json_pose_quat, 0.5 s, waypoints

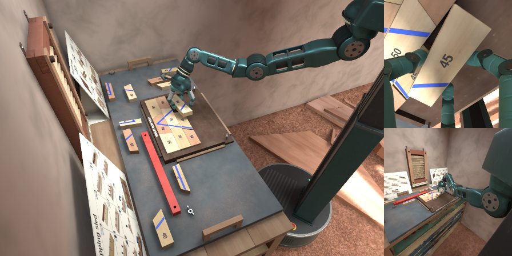R 626 316 98, -1 0 -100, -40 -92 0, 56, tips 0 -39 152, 30 17 152, -30 17 151. Base. Camera 87 1047 872, 38 -58 -72, -83 -55 1
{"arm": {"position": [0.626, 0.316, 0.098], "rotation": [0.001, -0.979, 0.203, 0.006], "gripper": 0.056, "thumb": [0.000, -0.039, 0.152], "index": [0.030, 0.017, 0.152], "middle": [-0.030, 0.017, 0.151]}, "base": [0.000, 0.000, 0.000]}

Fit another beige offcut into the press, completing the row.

{"arm": {"position": [0.663, 0.273, 0.089], "rotation": [0.002, -0.956, 0.293, 0.002], "gripper": 0.041, "thumb": [0.000, -0.026, 0.149], "index": [0.026, 0.008, 0.150], "middle": [-0.027, 0.008, 0.150]}}
